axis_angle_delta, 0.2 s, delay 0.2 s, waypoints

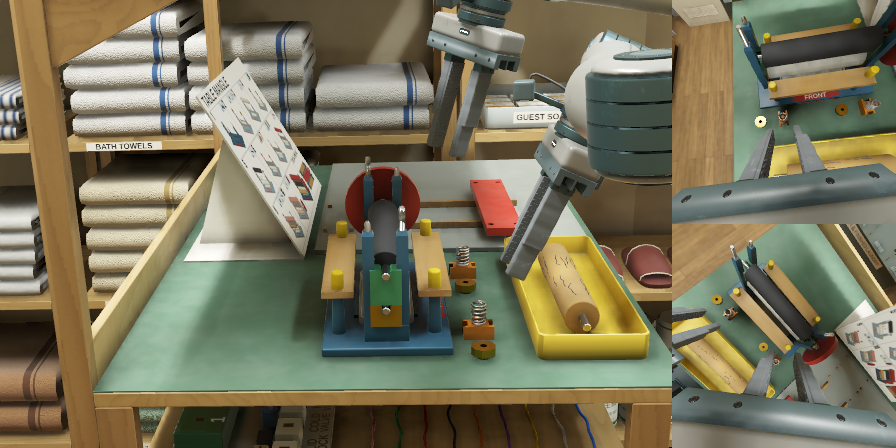R 622 -73 212, 25 2 -97, 67 -73 16, 34. L 540 92 99, 42 3 -91, 7 -100 0, 35. Base. Camera 639 1187 504, 11 -95 -31, -99 -10 -4

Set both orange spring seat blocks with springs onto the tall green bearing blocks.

right position: -6.0 -3.9 -6.0; rotation: 0.33 -0.22 -0.92 35.7
left position: 0.0 0.0 -0.5; rotation: -0.65 -0.43 -0.62 0.1
base: 0.0 0.0 0.0
